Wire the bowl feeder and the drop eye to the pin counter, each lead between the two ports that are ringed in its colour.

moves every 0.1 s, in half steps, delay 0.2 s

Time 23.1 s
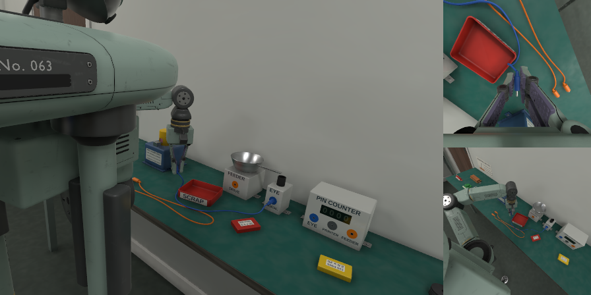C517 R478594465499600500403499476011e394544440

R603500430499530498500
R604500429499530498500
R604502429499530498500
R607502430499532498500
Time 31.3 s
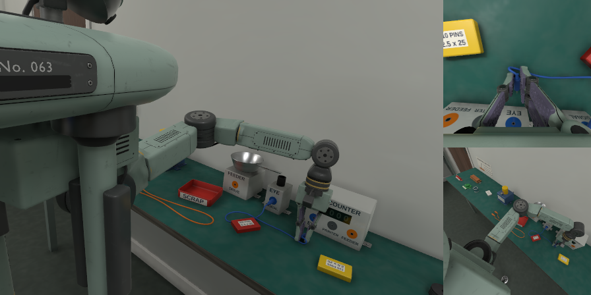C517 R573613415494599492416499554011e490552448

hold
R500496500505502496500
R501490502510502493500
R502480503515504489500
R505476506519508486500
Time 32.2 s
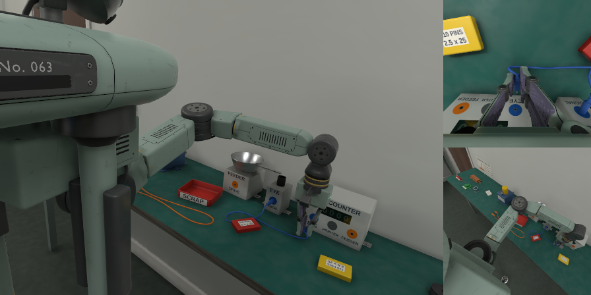C517 R574608417507599509419500558011e487544448

R502496503
R501498502502500499500
hold
R500500500
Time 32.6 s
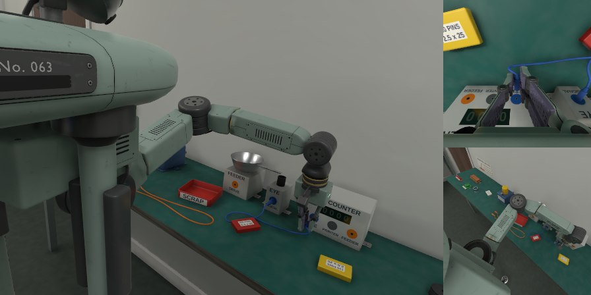C517 R574606418512598516420500561011e486542447

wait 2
R504500505503502498500
R507498510505502496500
R508498511503502498500
R508500511
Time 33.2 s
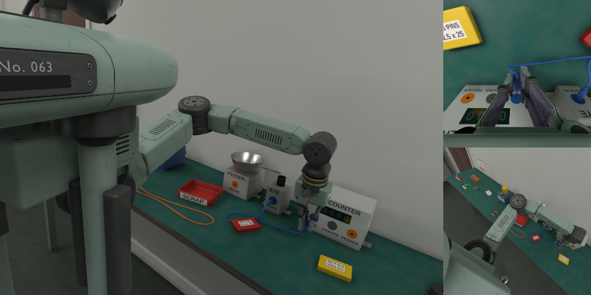C517 R575606418513598517421500561011e486542447

R510500510
R510500510
R507500510
R508500511
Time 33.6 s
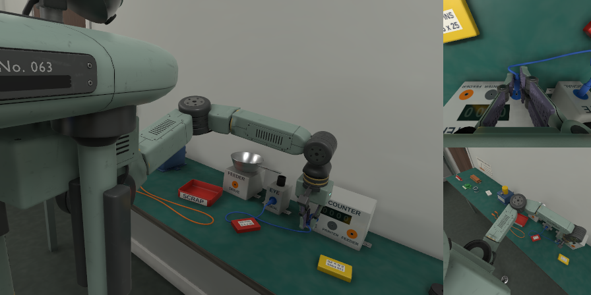C517 R577606421514597518421500562011e486542447

R508500511
R509500513502500499500
R509500513503500498500
R512500516
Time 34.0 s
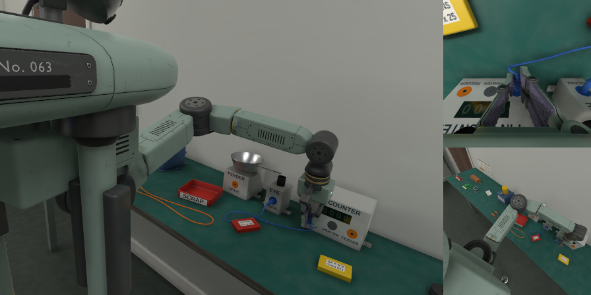C517 R578606423514597518421500562011e487543447

R514500519505500496500
R513500518
R514500519504500495500
hold
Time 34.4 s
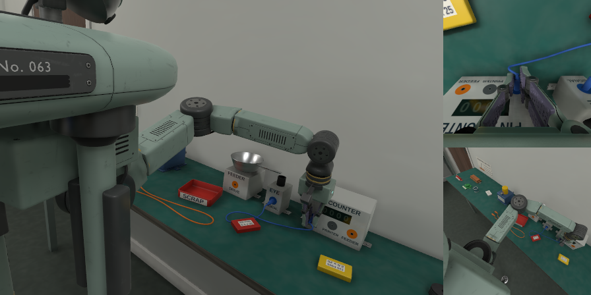C517 R579606423514597519421499562011e488543447

hold
R508500511502500496500
R504500505500500497500
R500500500
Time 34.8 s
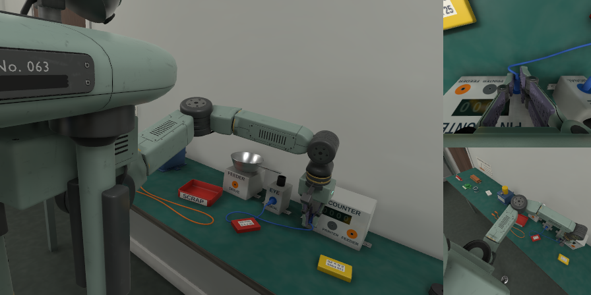C517 R579606424514597518421500561011e487543447

R499500498500500500500
hold
hold
hold
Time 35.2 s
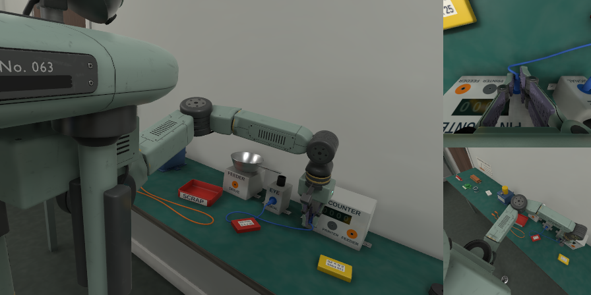C517 R579606424514597518421500561011e487543447

hold
R499500498500500500523
hold
hold
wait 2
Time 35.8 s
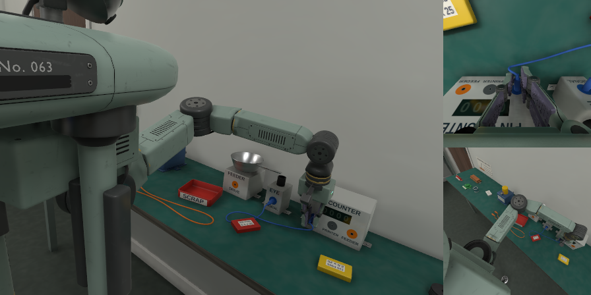C517 R579606423514597518421500561026e487543447

hold
hold
hold
R498488497
R494472492
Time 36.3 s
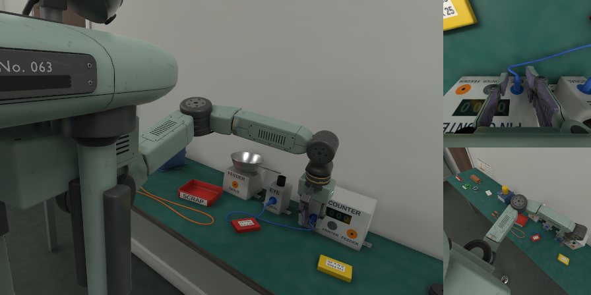C517 R579606423514597518421500561034e487543447

R483450480e493488500
R469436471e488494504
R436444477498490501500
R405460495497478502500
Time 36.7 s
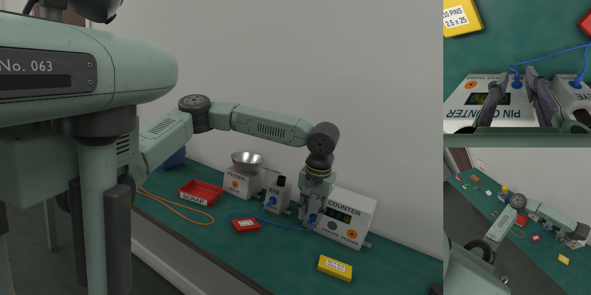C517 R574595418514597518421500561034e485540447

R388478520495468504500
R382492539495464504500
R384500548494464505500
R384502548494462505500
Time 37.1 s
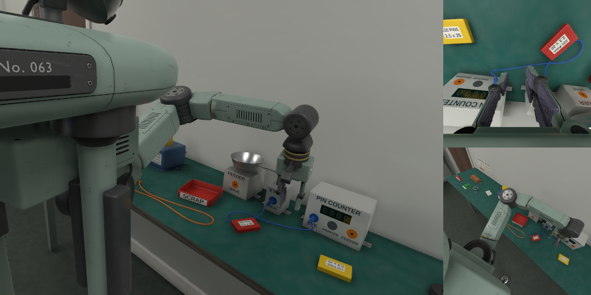C517 R553590422510598519410501544034e467536452

R382500549494462505500
R384500548495462504500
R382502549494462502500
R382500549494462502500
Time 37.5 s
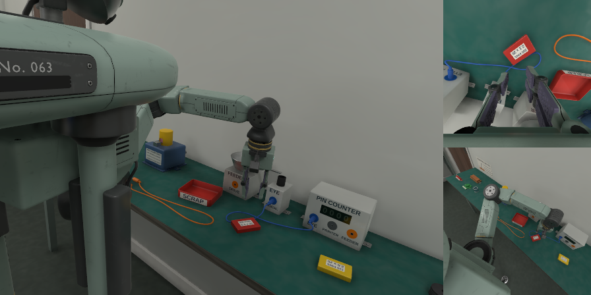C517 R528590433503599516402501518034e442536455

R383500550494462502500
R384500548494462502500
R384502548494462502500
R383500550494462502500e386506445
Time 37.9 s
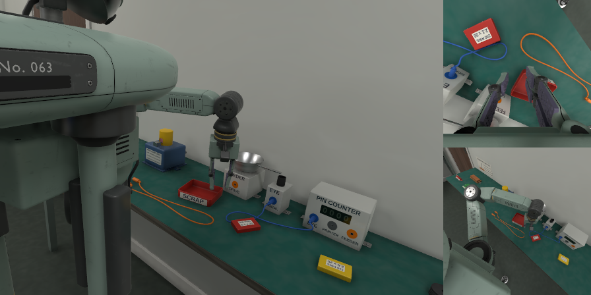C517 R503590443500599512400501490034e415539450

R382500549493462500500e391508436
R382498549494460499500e399516433
R385500549494462499500e410522434
R386500548494462499500
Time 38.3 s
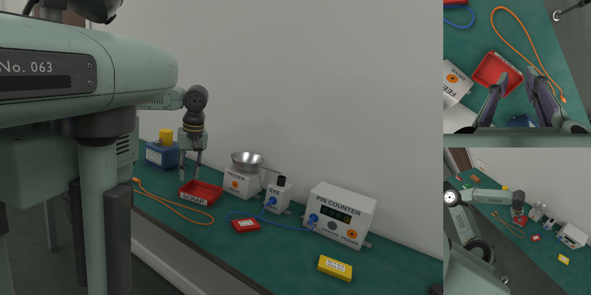C517 R475590455497600507409500459034e391542437

R385500546496464498500
R386500548497464500500e440508428
R385500549497462500500e451498429
R391502547496464498500e462502441
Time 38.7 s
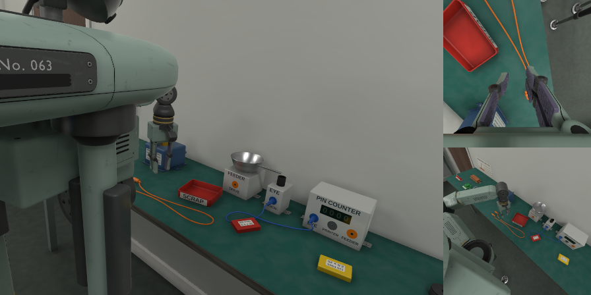C517 R453590464498600503421500439034e375547422

R403510541498468497500e469514454
R424518531499476498500e480502463
R453524520500484500500e490488473
R480522510e497486485
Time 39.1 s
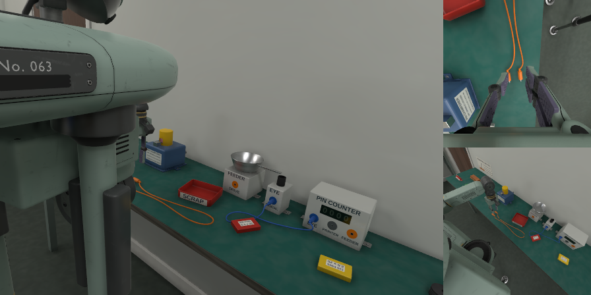C517 R432592472500600500438500422034e368548411

R494514505501498502500e501490494
hold
R500500500500500500500
hold
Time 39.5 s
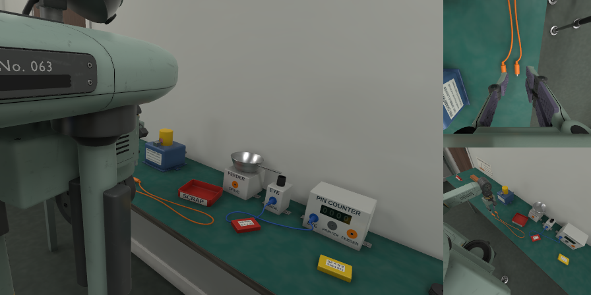C517 R429595473500600500440500420034e368546409

hold
R503512500500498500500
R503524500
R502544499500496500500
R502560499500494500500
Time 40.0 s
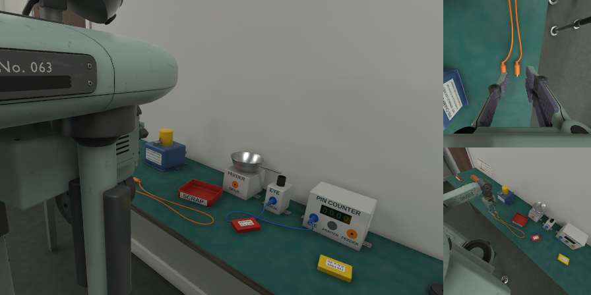C517 R430599474500600500441500419034e367547409

R502566499
R500560500500498500500
R500544500
R500528500
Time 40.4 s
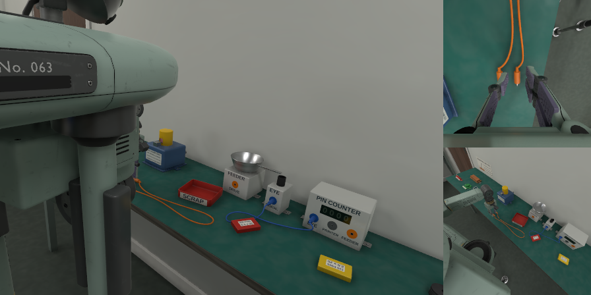C517 R430611473500600500443500418034e366553410

R500514500
hold
R500504500500500500490
R500504500500500500490
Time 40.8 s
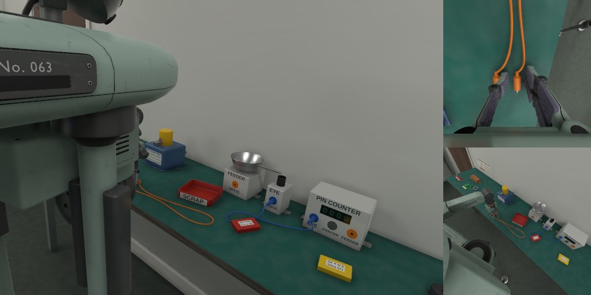C517 R430614473500600500444500417034e366555410

R500504500500500500490
R500504500500500500470
hold
hold
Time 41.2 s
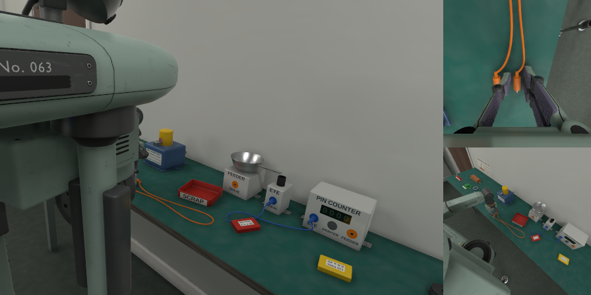C517 R430614473500600500444500417021e366555410

hold
hold
hold
hold
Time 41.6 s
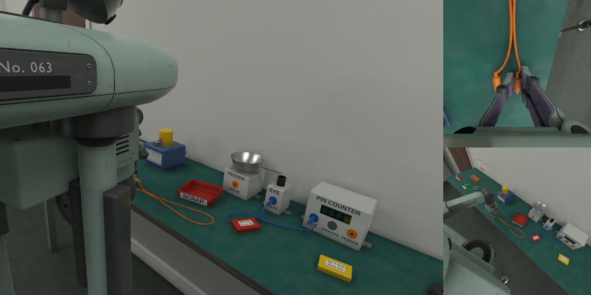C517 R430614473500600500444500417013e366555410

R500490500
R500474500
R503448500
R511428502500504500500
R527416503500514500500
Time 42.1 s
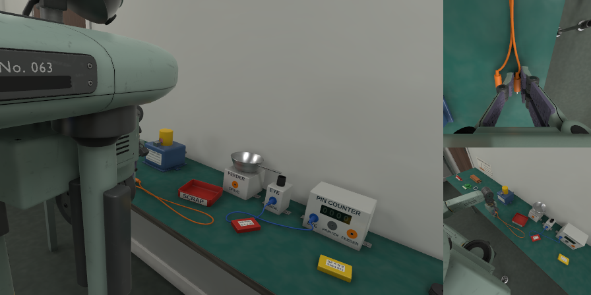C517 R430609473500600500444500417013e366552409

R547412503500526500500
R571424505498538501500
R593438509498548501500
R609448510500556500500
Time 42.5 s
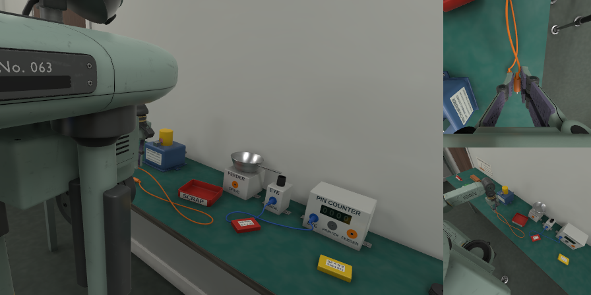C517 R439591474500600500430500429013e372544416

R612456508500560500500
R615458505500562500500
R617462501502562499500
R617480487502566499500
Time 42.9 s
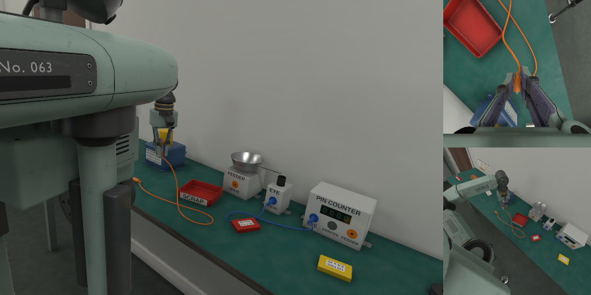C517 R467579476499600500404499471013e387540433

R612500468500568500500e572502554
R601524449499568498500e560512545
R587544436499564498500
R580556430500560497500
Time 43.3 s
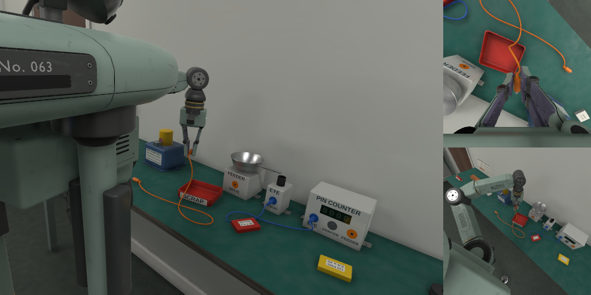C517 R488580469499600500401499516013e404540445

R578562431499558498500
R575570453499548498500
R569578479500536500500
R558568515500520500500
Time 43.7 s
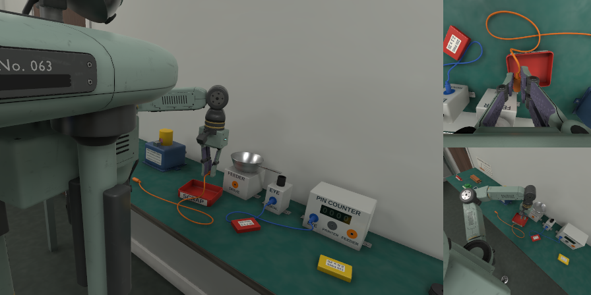C517 R507595455500600500418500557013e416547453

R545550539500508497500
R529528540
R518512529502498499500
R509502516
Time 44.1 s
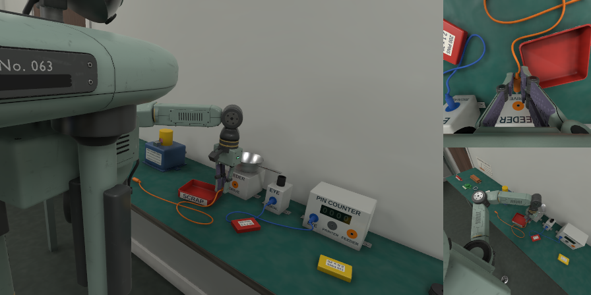C517 R515605462500600500422500563013e425553458

R503500508
hold
hold
hold
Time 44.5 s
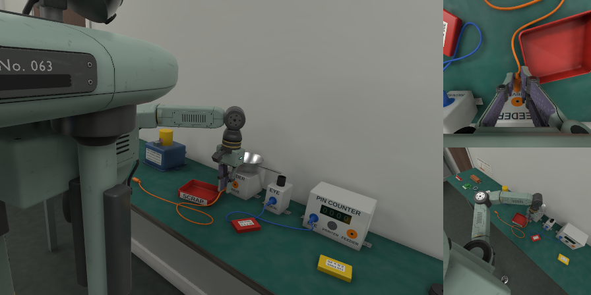C517 R516605463500600501422500562013e426553458

R505498506500498500500
R508498511498496501500
R511500515
R511500515
R509500513
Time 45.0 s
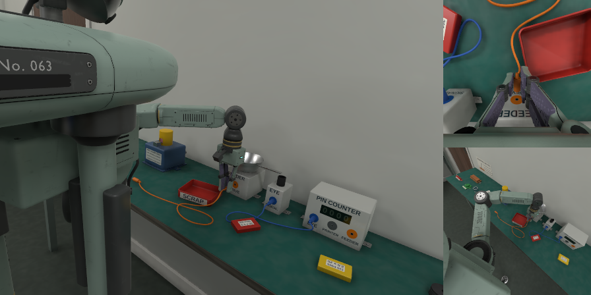C517 R518605465500600500421500561013e428553458

R508500511
R509500513502500499500
R509500513
R511500515503500498500
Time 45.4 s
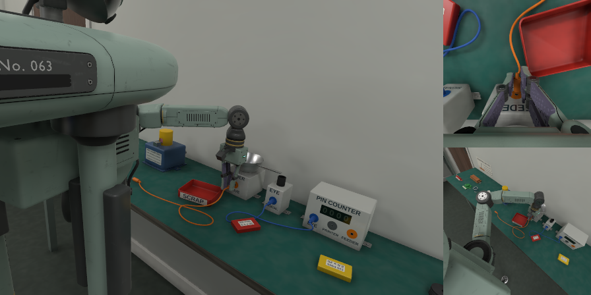C517 R520605467499600500421500561013e431553459

R512500516
R514500519504498495500
R515498521505498494500
R513498518
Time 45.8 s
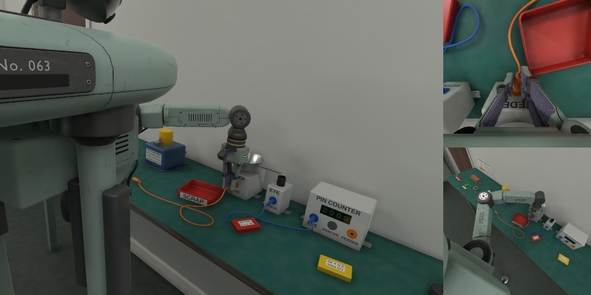C517 R521605469500600500421500561013e432553459

hold
hold
R505498511503500498500
R501498504502500499500
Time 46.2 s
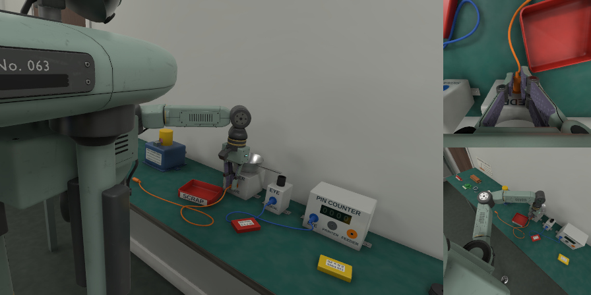C517 R521605469500600500421500561013e432553459

R498498501
R497498500500500500500
hold
R499498498
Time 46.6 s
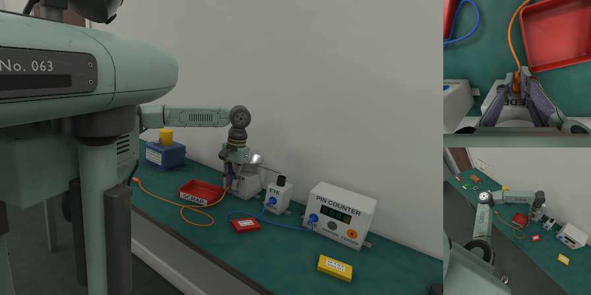C517 R521605469500600500421500561013e432553459

hold
hold
R496498498500500500521
hold
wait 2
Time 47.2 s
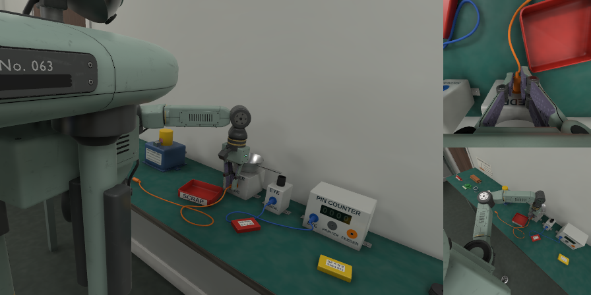C517 R521605469500600500421500561020e431553459

hold
hold
hold
hold
